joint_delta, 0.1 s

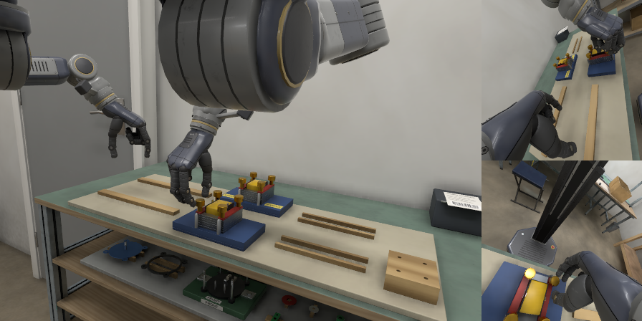R joints 4 101 -111 82 130 -74 -99, 367 35 96, 20 -6 -98, -95 25 -21, 25, tips 15 26 125, 24 67 125, 6 65 125, -10 40 66, -21 39 59. L joints 83 84 -87 102 106 -62 -36, 437 303 142, 0 -1 -100, -64 77 -1, 46, tips 15 -5 125, 15 -88 126, 7 -43 74, -10 -40 66, -22 -39 60. Torso joints 561. Base. Camera -158 -337 329, 86 45 -23, 47 -88 4

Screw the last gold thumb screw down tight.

R511501501516497506504501t500500500i500500500m500503500r500500499l500500500 L501500500501500500500499t500500500i500500500m500500499r500500499l500500500
